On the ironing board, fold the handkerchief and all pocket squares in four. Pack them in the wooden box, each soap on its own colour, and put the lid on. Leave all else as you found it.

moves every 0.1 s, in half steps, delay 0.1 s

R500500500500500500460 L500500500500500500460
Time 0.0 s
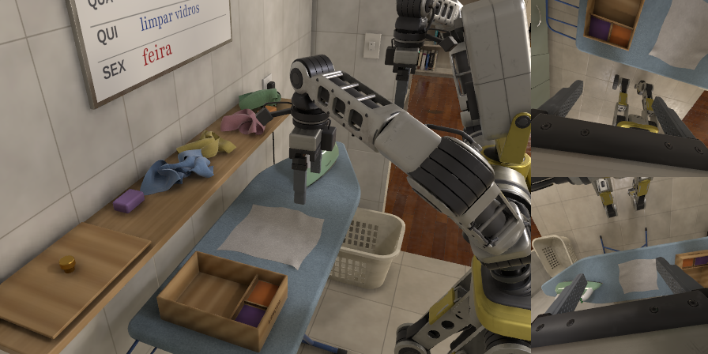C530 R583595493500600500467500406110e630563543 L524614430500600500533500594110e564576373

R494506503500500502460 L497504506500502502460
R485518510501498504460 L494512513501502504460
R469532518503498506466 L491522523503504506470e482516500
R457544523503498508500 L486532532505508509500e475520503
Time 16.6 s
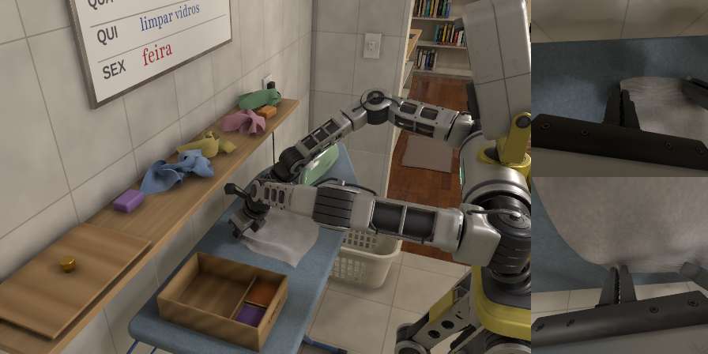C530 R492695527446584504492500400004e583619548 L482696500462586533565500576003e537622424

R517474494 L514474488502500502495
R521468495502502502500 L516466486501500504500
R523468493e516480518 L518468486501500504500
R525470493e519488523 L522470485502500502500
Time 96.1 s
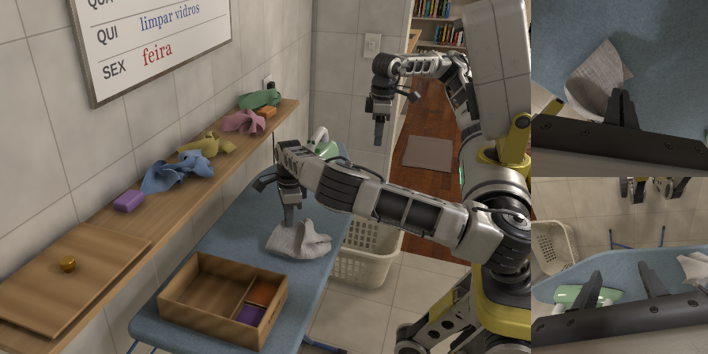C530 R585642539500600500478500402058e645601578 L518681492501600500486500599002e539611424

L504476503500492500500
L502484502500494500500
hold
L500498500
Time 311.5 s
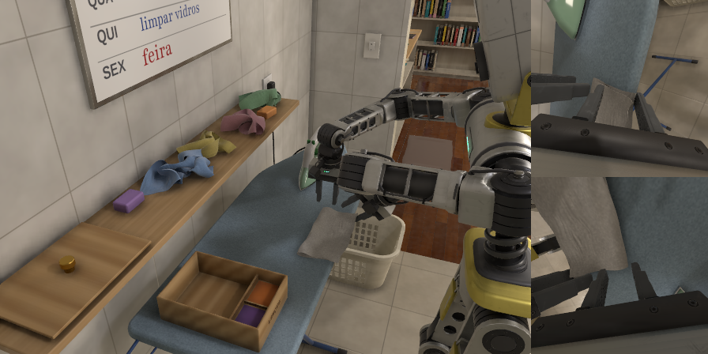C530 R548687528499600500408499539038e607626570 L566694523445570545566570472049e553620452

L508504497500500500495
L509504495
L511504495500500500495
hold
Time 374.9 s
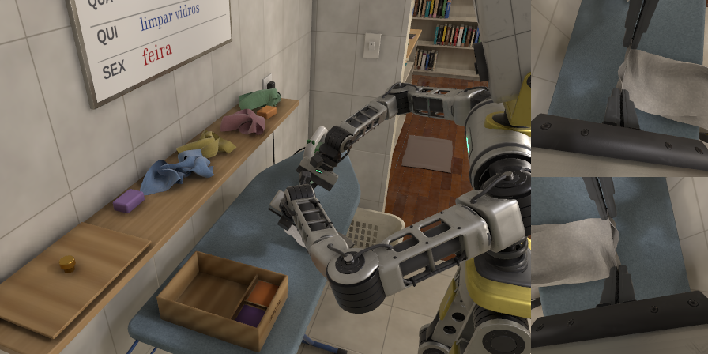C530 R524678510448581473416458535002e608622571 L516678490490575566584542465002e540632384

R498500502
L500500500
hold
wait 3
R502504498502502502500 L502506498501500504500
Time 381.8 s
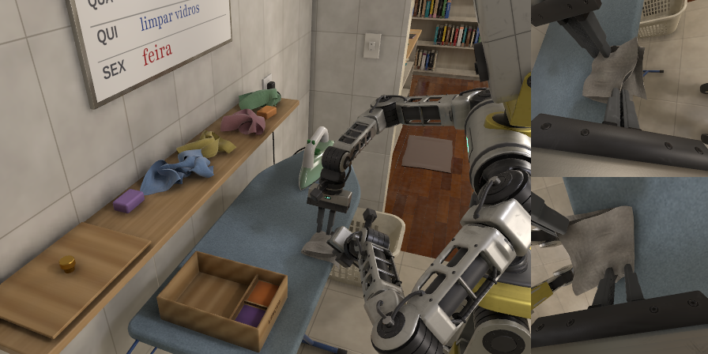C530 R543693496489598486408495538016e594627559 L549691473480568570577555468002e557643363

R500506500
L500500500
hold
hold
hold
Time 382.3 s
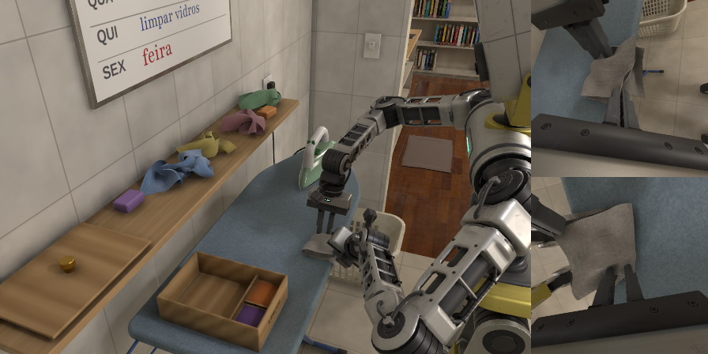C530 R543694496488598486408495538016e594628559 L549691473480568570577555468002e557644363

R500500500500502498514 L500500500498500500528
hold
R500500500500500500500
R500500502 L498500500
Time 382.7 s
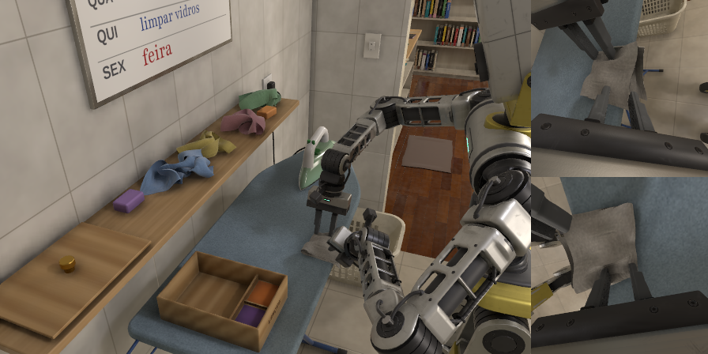C530 R543694496489598486408495539030e594628559 L549691473480569570577555468030e557643363

hold
L498500500498500500500
hold
R500498500502500500500
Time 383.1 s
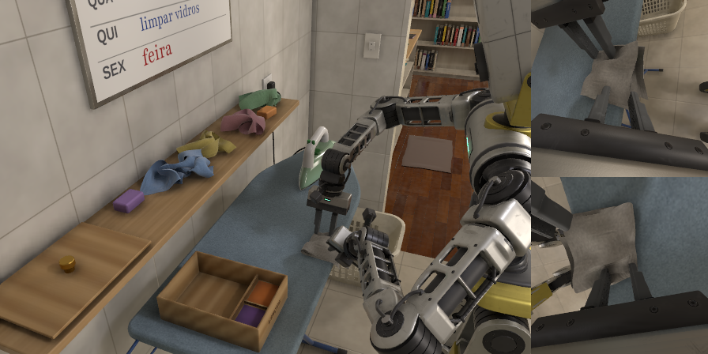C530 R543694496489598486408495539030e594628559 L549691473481569569577554467030e556643364

hold
R500496500 L500500500498502500500
hold
R500496500
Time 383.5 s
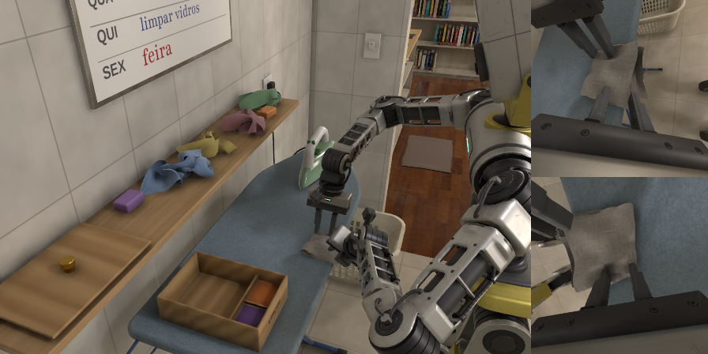C530 R543693496489598487408495539030e594628559 L548691473481570569577554466030e556643364

R500494500 L500500500
R500494500
R500494500
R498494500 L500498500
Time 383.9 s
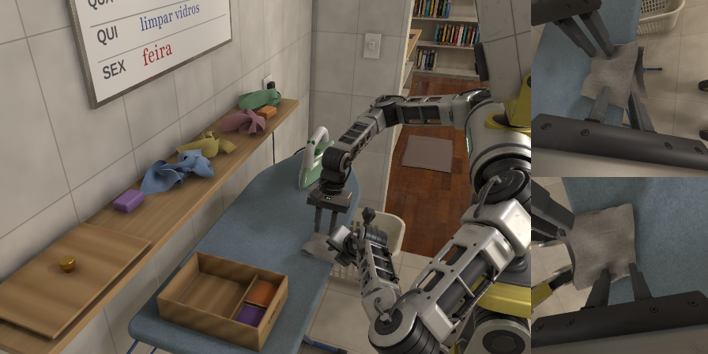C530 R543692496489598487408495539030e594627559 L549691473481570569577554466030e556643364

R498492500
R500492500 L500498500502500500500
R502492500
R502492500 L500498500502500500500
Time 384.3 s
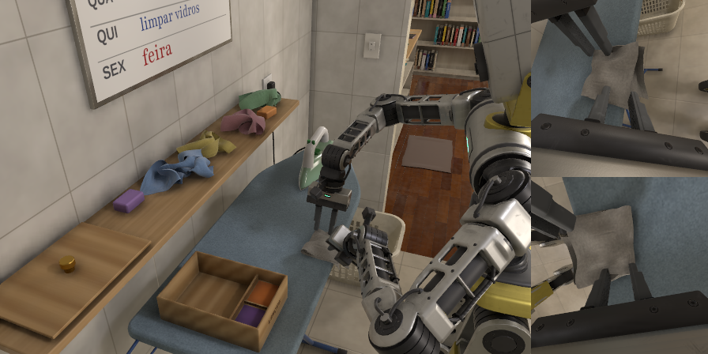C530 R542691497489598487408495539030e594626559 L549691473481570569577554466030e556643364

R500486500 L500494498502500500500
R500478502 L501490494504500501500
R501466506 L504484486
R501454508500500502500 L507480481501500504500
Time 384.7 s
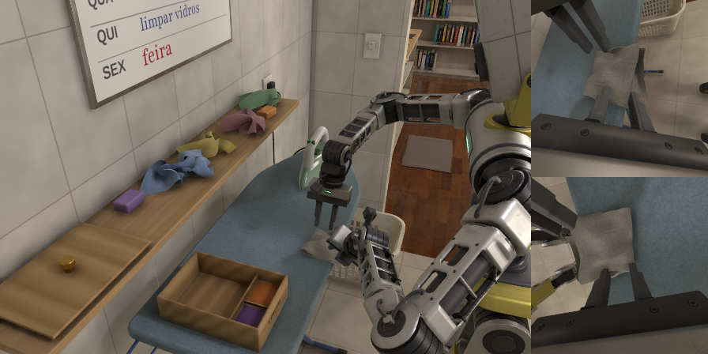C530 R543687497489598487408495539030e594625560 L549689472481568571577555468030e556642362

R502446512501502504500 L507482481499500508500
R504444519503502504500 L507490481494500511500
R508442529507500507500 L507496481488498517500
R511438542509500507500 L509500481485498520500
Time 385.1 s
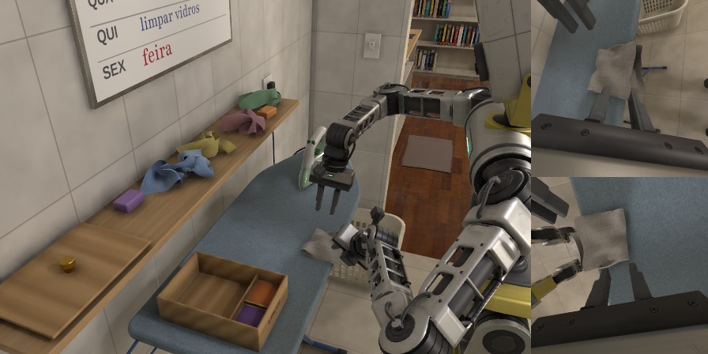C530 R543677499486598488408492539030e596620563 L550686468477568570574559467030e558640359

R513434552511500508500 L511500481483500522500
R513430556511500509500 L510500483483500522500
R513432556511502509500 L510500485487500522500
R511434554513502510500 L510502487491502523500
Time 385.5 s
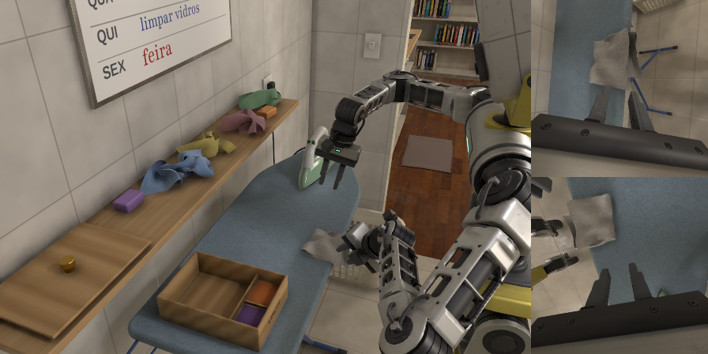C530 R546660512479598496410482538030e602612569 L552686464464571560563566459030e559642360

R509434552513502512500 L509504489495504522500
R505434551513502512500 L511508489497506520500
R505434551513502510500 L511514491499508520500
R504434549513502512500e531464512 L511518493502508518500
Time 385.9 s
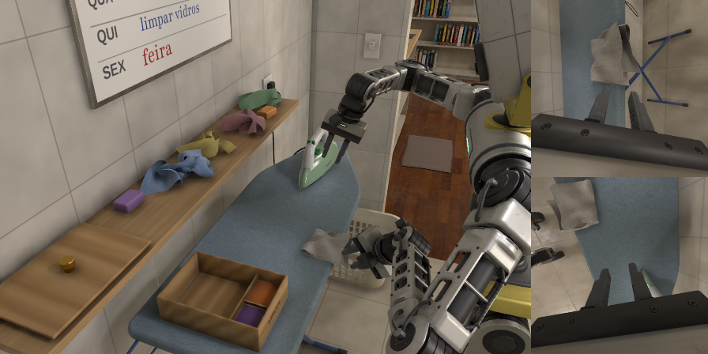C530 R548646523470595506412470537030e610605574 L554687461455566560550574455030e562645359

R502438547513502512500 L509518493502508516500
R502444545511502509500 L509518495504508515500
R500456534509502507500 L504516497503506510500
R499468524507502505500 L504512497501506506500
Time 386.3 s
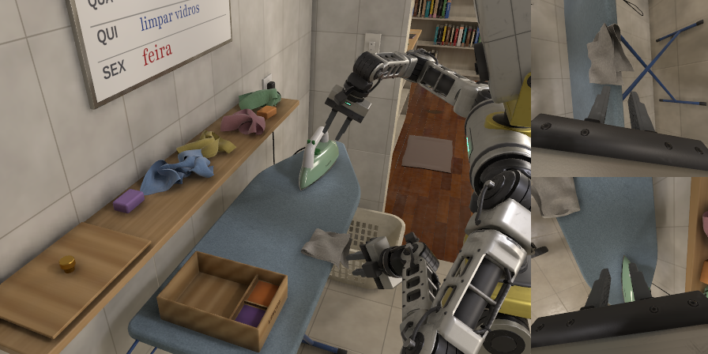C530 R549633533463592514415460536030e617598576 L556691460451559564538580454030e566647356

R498482512 L504506499501504504500
hold
hold
hold
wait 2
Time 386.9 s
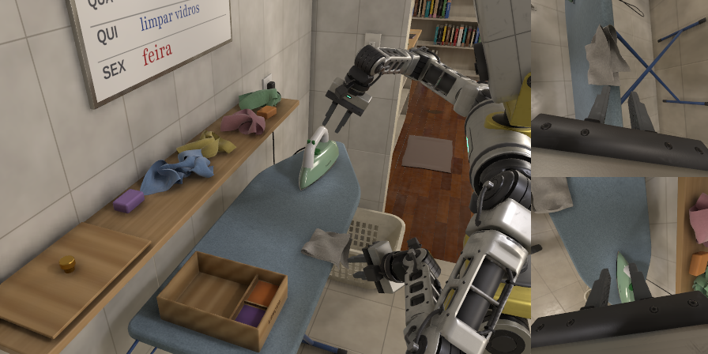C530 R549629535462591517416458535030e618597577 L557692460451558565534582454030e567647355

L498500500
hold
L498500500
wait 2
L499504506500500500538
L500510514500502500500
L499516522500504500500
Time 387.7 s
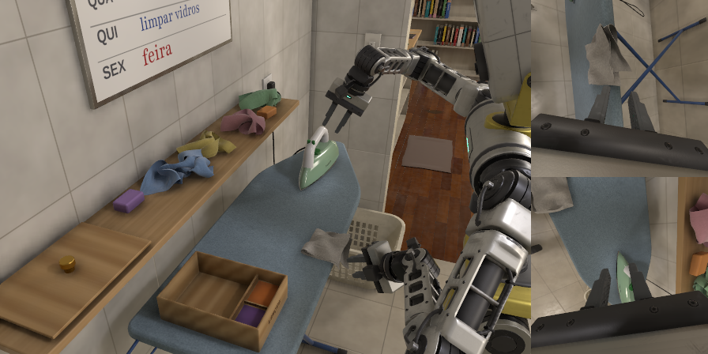C530 R549629535462591517416458535030e618597577 L557692460451558565534582454030e567647355

L496520528500506500500
L492520529500506500500
L486518528
L482516528
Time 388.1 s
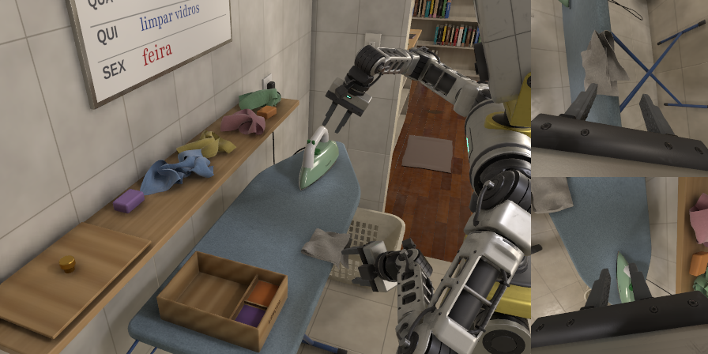C530 R549629535462591517416458535030e618597577 L556696466453557567533582453068e566651360

L480512528e482506528
L480506528
L480502528
L480500528
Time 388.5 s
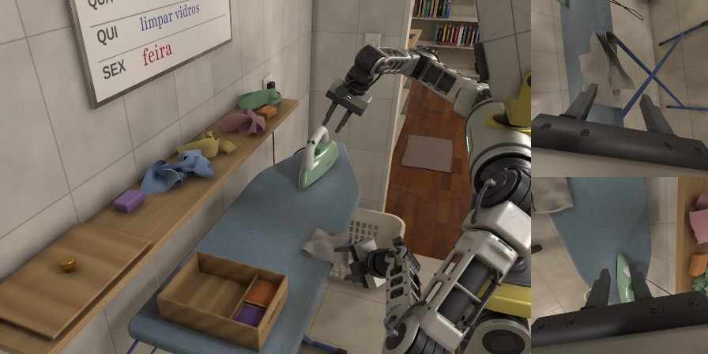C530 R549629535462591517416458535030e618597577 L552699472454557567532582453068e562653366

L480500528
L485498520
L493494509
L498484502
